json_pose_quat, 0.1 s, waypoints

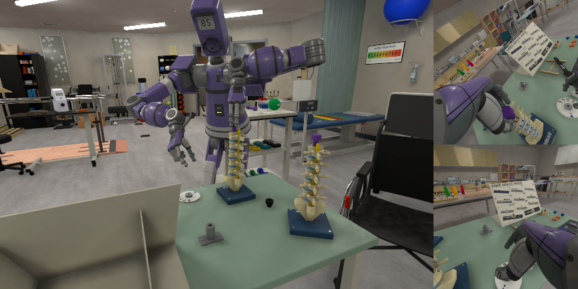R 468 18 152, 5 57 -82, 100 -9 0, 28, tips 15 17 125, 15 76 125, 6 43 74, -10 40 66. L 405 186 306, 0 -1 -100, -96 -28 0, 34, tips 15 -22 125, 24 -71 125, 6 -71 126, -10 -40 66. Base. Camera 1248 425 473, -90 -33 -28, -34 94 -2
{"right": {"position": [0.468, 0.018, 0.152], "rotation": [0.203, -0.704, -0.644, -0.221], "gripper": 0.028, "thumb": [0.015, 0.017, 0.125], "index": [0.015, 0.076, 0.125], "middle": [0.006, 0.043, 0.074], "ring": [-0.010, 0.040, 0.066]}, "left": {"position": [0.405, 0.186, 0.306], "rotation": [0.004, 0.800, -0.599, 0.003], "gripper": 0.034, "thumb": [0.015, -0.022, 0.125], "index": [0.024, -0.071, 0.125], "middle": [0.006, -0.071, 0.126], "ring": [-0.010, -0.040, 0.066]}, "base": [0.000, 0.000, 0.000]}

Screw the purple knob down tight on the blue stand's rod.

{"right": {"position": [0.467, 0.018, 0.152], "gripper": 0.029, "thumb": [0.015, 0.016, 0.125], "ring": [-0.010, 0.041, 0.066]}, "left": {"position": [0.406, 0.187, 0.306], "rotation": [0.004, 0.922, -0.388, 0.000], "gripper": 0.035, "index": [0.024, -0.072, 0.125]}}
